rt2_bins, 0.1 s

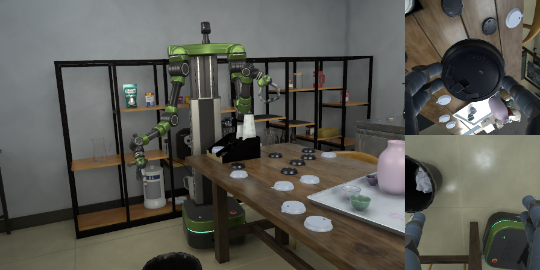R 464 -544 693, 0 0 -100, -97 -26 0, 126, tips 0 -74 145, 12 73 147, -12 73 147. L 523 294 1163, 24 28 -93, 24 91 34, 77, tips 0 48 146, 12 -46 147, -12 -46 147. Base. Camera 2313 -525 1276, -97 20 -17, 21 98 -5

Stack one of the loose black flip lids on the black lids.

0 128 128 128 128 128 128 0 128 128 128 128 128 128 128 128 128 130 109 126 126 129 116 129 128 128 128 128 128 128 128 128 128 128 128 128
